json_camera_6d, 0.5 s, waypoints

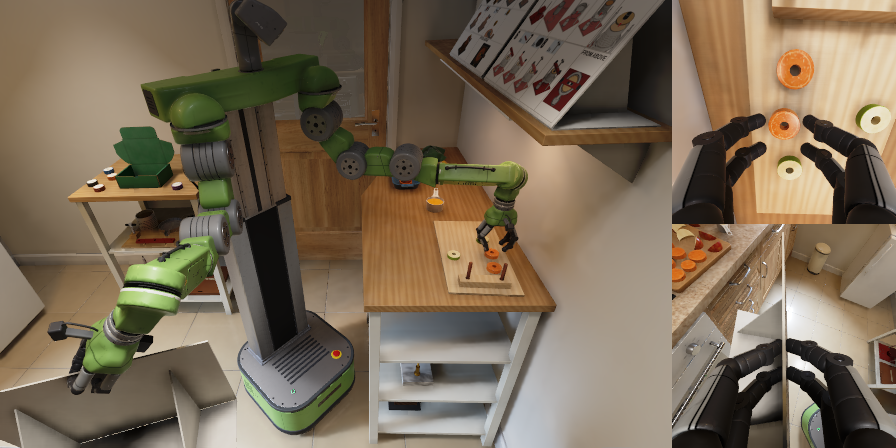R -430 264 618, -65 66 38, -29 -67 68, 0, tips 18 -6 145, 18 8 145, -18 8 146, -18 -5 146. L 529 69 1200, 5 83 55, -99 -1 11, 40, tips 19 28 147, 18 -28 147, -18 -28 147, -18 28 147. Base. Camera 1662, -5 -83 -55
{"right": {"position": [-0.430, 0.264, 0.618], "rotation": [-0.704, -0.334, -0.627, -0.289, -0.672, 0.682], "gripper": 0.000, "thumb": [0.018, -0.006, 0.145], "index": [0.018, 0.008, 0.145], "middle": [-0.018, 0.008, 0.146], "ring": [-0.018, -0.005, 0.146]}, "left": {"position": [0.529, 0.069, 1.200], "rotation": [-0.098, 0.553, -0.828, -0.994, -0.011, 0.110], "gripper": 0.040, "thumb": [0.019, 0.028, 0.147], "index": [0.018, -0.028, 0.147], "middle": [-0.018, -0.028, 0.147], "ring": [-0.018, 0.028, 0.147]}, "base": [0.000, 0.000, 0.000]}

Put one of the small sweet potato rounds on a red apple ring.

{"right": {"position": [-0.429, 0.264, 0.618], "rotation": [-0.704, -0.333, -0.627, -0.289, -0.672, 0.682], "gripper": 0.000, "thumb": [0.018, 0.008, 0.138], "index": [0.017, -0.016, 0.132], "middle": [-0.017, -0.014, 0.133], "ring": [-0.017, 0.012, 0.138]}, "left": {"position": [0.530, 0.093, 1.218], "rotation": [-0.104, 0.552, -0.827, -0.993, -0.011, 0.117], "gripper": 0.041, "thumb": [0.019, 0.028, 0.147], "index": [0.018, -0.029, 0.147], "middle": [-0.018, -0.028, 0.147], "ring": [-0.018, 0.029, 0.147]}, "base": [0.000, 0.000, 0.000]}
